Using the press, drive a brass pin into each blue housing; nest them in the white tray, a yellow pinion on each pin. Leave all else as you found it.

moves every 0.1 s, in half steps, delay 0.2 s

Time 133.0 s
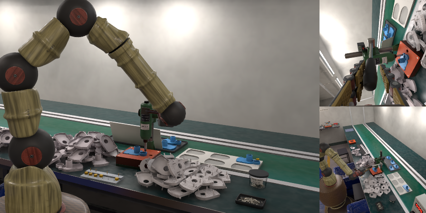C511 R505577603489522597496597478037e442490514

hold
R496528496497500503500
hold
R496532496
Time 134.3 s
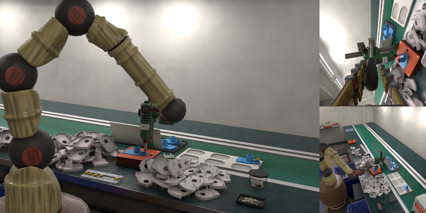C511 R506573604488529595493595470030e438487513

R511398553443500512540
R512406563443500512540
R516414570447502511540
R518424579459502508540
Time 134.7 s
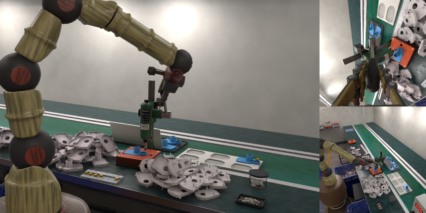C511 R509552617482565574484572433033e432480515

R521432587471502507540
R522444594484500504540
R522454600494500503540
R521470606
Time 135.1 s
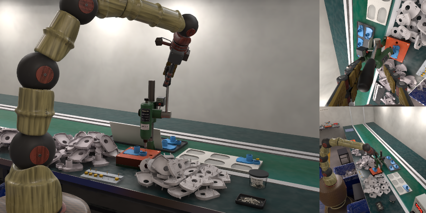C511 R513541633480577560481557420063e443482528

R524484606
R526490596
R528486575
R526464522
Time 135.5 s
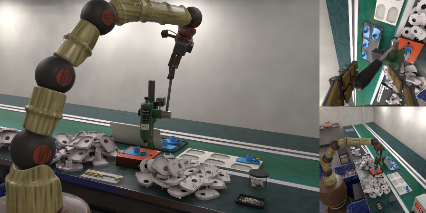C511 R518537654479578559481556419080e455491544

R524442475
R514438457
R507456466
R503484486
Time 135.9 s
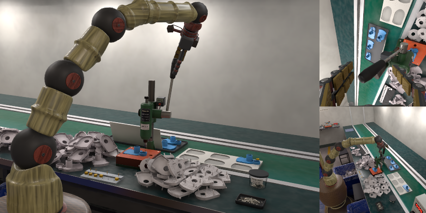C511 R523528654479577560481557420094e459493545

hold
hold
hold
hold
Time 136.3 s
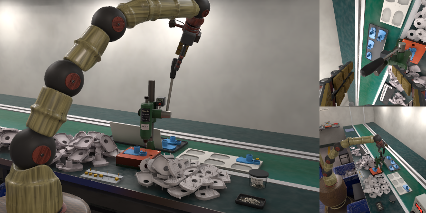C511 R524526653479577560480557420094e459493545

R496494498
R494496497499500499460
R484492485499500496460
R466484469498498489460
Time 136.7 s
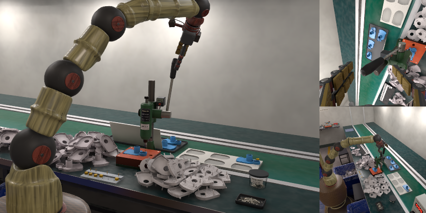C511 R524526652480577560481557420094e459493545

R441482448498496480500
R423488435495494472500
R416510430493492466460
R416534436491490464460
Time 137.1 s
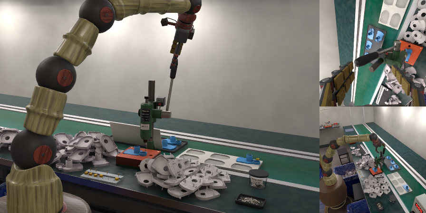C511 R512524642490580559492558419082e444483534

R424560447490490466467
R428572455491490467500
R434578458490488468500
R432578459490488468500
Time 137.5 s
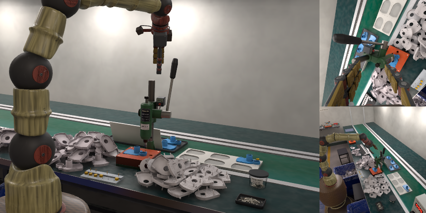C511 R498535633504584555509554416051e424476519

R435582465490490468500
R439586472490490468500
R445592482490488468500
R449596492490488468500
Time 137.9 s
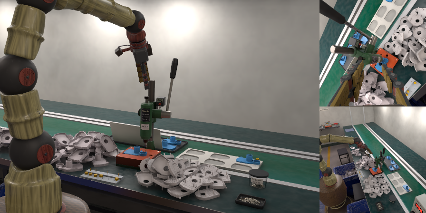C511 R485552626520584550526544414045e413476507

R457600504490490468500
R463598516490490471500
R471598527491490473500
R476600536491490473500
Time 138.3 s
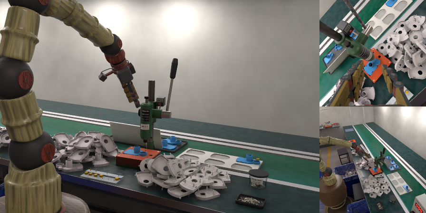C511 R475575628536582545542529414044e412478507

R483598543493492474500
R490594548491492476500
R494592552492494477500
R494592552492494477500
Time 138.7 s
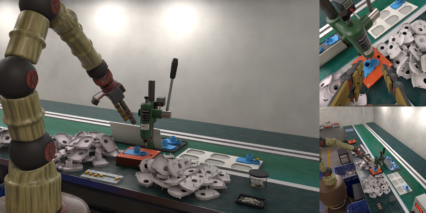C511 R472594636547578542550516415044e415484522

R494586546494496479500
R496574539495496480500
R499552528496498484500
R501532518496498490500
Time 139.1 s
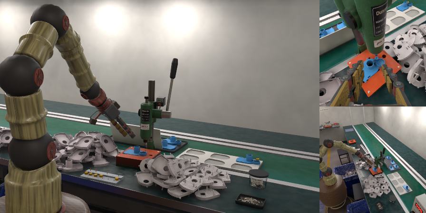C511 R470614647557572539555502416044e416496538

R504512507
R503502500501500499500
hold
hold
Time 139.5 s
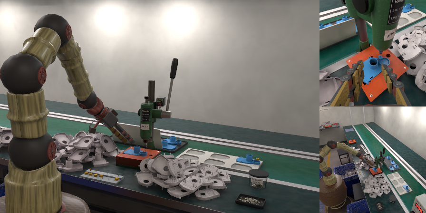C511 R470617649559571539555500416044e416500543

R501498499
hold
hold
R501498499
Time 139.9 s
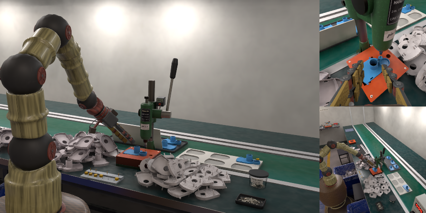C511 R470617649559570539555500416044e416500543

hold
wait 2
R513508502
R525522509
R533536515
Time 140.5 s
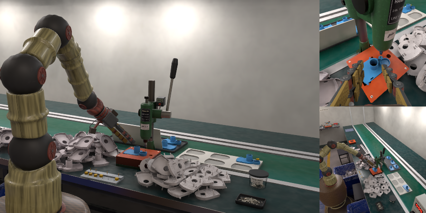C511 R470617649559570539555500416045e417501544

R535536517
R528530512
R521520508500498500500
R511506503
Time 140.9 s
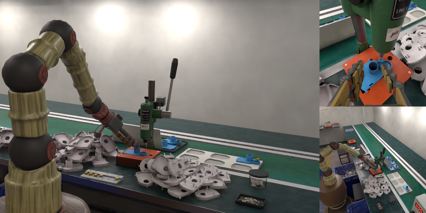C511 R477626653559571539555500416044e420506550

R504500499
hold
R500496497500500500472
R501498499
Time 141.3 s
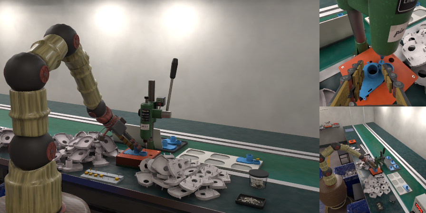C511 R478627654559571539555500417044e421507551

hold
hold
R500496497
hold
hold
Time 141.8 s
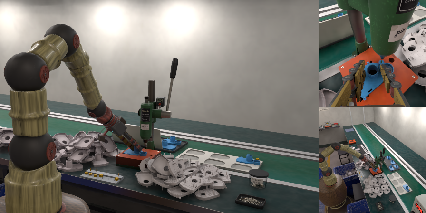C511 R479627654559571539555500417029e421507552

hold
hold
hold
hold
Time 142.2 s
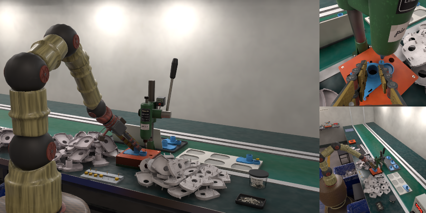C511 R479627654559571539555500417028e421507552

R500496497
R500494497
hold
hold
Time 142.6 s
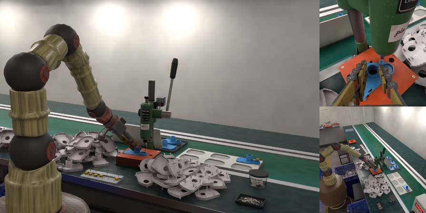C511 R478627654559571539555500417028e421507552

hold
R500488497499500501500
R497480497497500503500
R488476490497500503500
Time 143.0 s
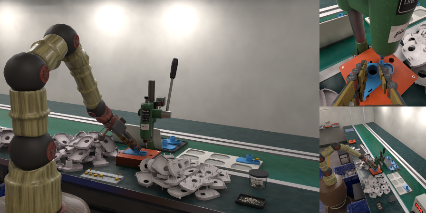C511 R478626654559571539555500417028e421507551

R473478476
R455468457501496499500
R440452433499492496500
R445450420500486497500
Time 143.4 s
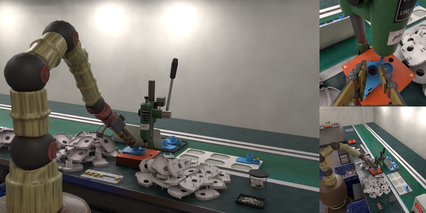C511 R474622651558571539556500417028e418503546

R459462415500484500500
R467496411499480501500e486482412
R469530414499480501500
R476558433500484500500
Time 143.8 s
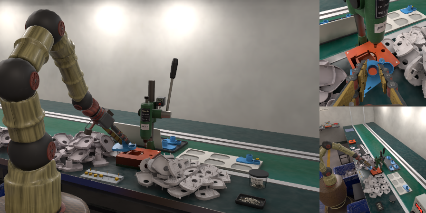C511 R464615634555570546565499424028e414497526

R483572455500490500500
R492574477
R498566491
R500546494e503528521
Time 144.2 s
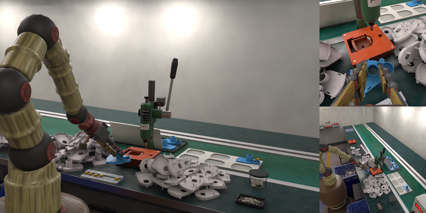C511 R460629625551570550571499429028e413504520

R500528494
R500510497
R500504497
hold
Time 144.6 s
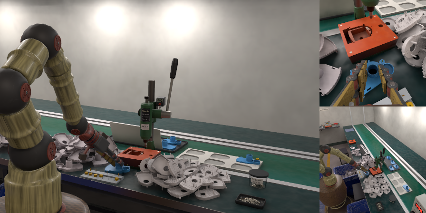C511 R460636624551570550571499429028e414509522

hold
R500498497500500500510
hold
hold
hold
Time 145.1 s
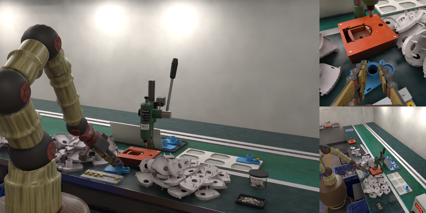C511 R460636624551570550571499429028e414509523

hold
hold
hold
hold
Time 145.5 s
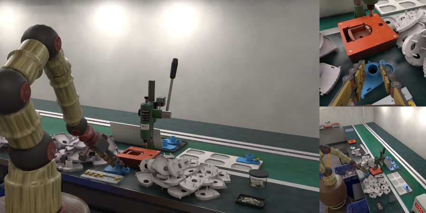C511 R460637624551570550571499429038e414509523

R493480490
R485460481500500500479
R487432474496496496500
R494420476490490493500
R495436483482470501500
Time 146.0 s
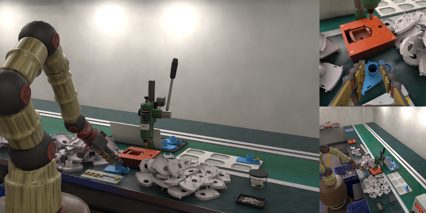C511 R458630621551570550571498430038e412504518

R490468490476452509500
R481486504480438513500
R471490516485432514500
R464490523490430512500
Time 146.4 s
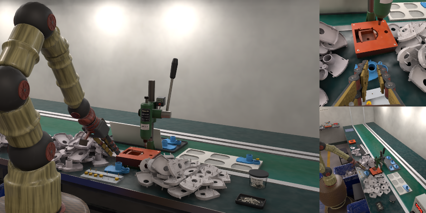C511 R455621620529579554591493460017e413491514

R460496515491430511500
R457516488484434509500
R455536454474440505500e531484551
R460550433467452500500
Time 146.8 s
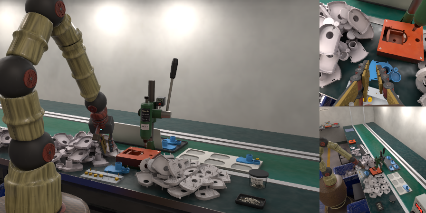C511 R448621622502584554600498501017e419483524

R467550429469466496500
R477542442475478496500
R485528460482486498500
R494512479
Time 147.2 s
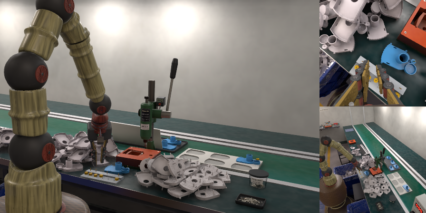C511 R441631610491593535596499527017e423481531

hold
R502498496500498500500
hold
hold
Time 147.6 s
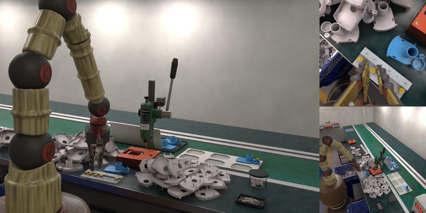C511 R440633608490594531595500530017e423481533

hold
R499508499500504500500
R497520497500508500500
R497526497500508500500
R500522497
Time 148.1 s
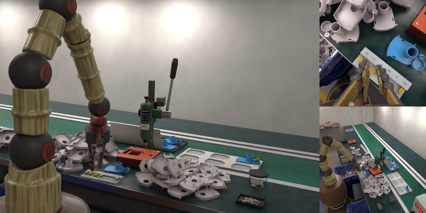C511 R440635608491595531596500528017e424481535

R500516497
R500512497
R500506497
hold
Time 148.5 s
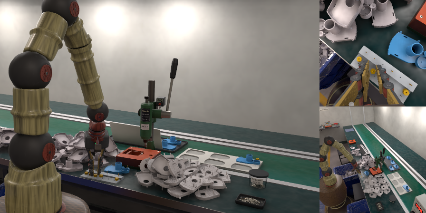C511 R439639607492595531597500526017e425484537

hold
R501498499500500500483
hold
hold
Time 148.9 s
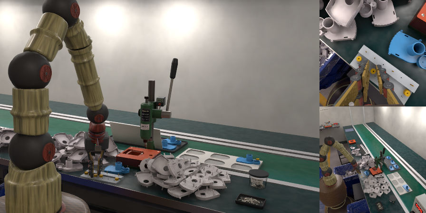C511 R439640607492595531596500526017e425484537

hold
hold
hold
hold
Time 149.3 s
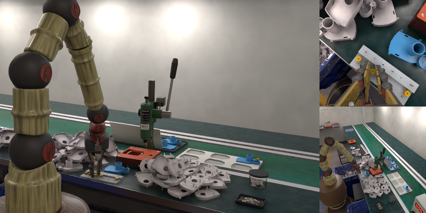C511 R440640608492595531597500526012e425484538

hold
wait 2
R500476497
R504452499501504501500
R522434504510518507500
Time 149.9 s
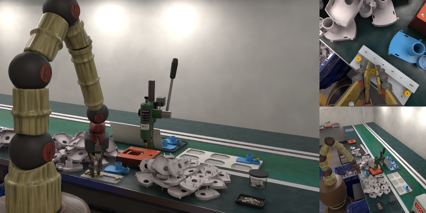C511 R440640607492595531597500526012e424483537

R542432507521532516500
R563440512529546522500
R572454516532554522500
R573472520525562515500
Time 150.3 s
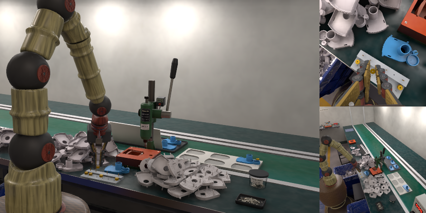C511 R447626609490589544599507507012e423480525

R569484521517566506500
R557498518503568494500
R545508513494570484500
R536514513488570478500
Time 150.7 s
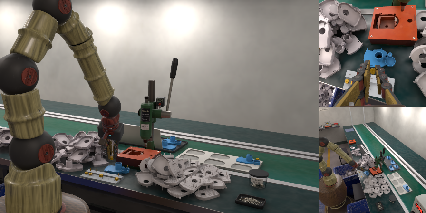C511 R461623613508582556593515465012e421483521

R532514511490568477500e483540529
R532514514492568477500
R533514518494568481500
R527512527493566498500
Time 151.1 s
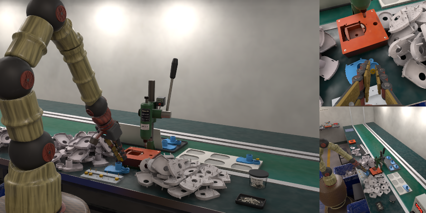C511 R467626616539583540571501430012e418490526

R520512533494560517500
R509508536493550534500
R502506531494540541500
R498506521497526532500
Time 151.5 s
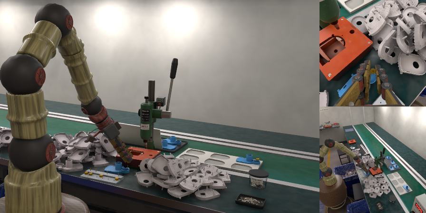C511 R473629622549586515534498406012e421493545

R498512513499514520500
R497508503500506508500
hold
hold
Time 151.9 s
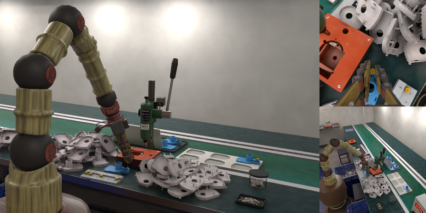C511 R472632626532594506518500402012e426493551

hold
R501498499
hold
hold
